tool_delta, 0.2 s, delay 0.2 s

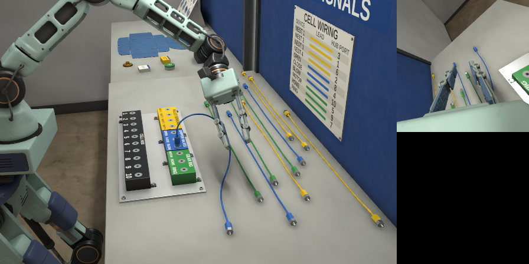R 77 530 1011, 19 59 -79, -93 36 5, 40. Base. Camera 687, -1 45 89, 100 3 0

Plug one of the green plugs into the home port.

R461492573497513454500
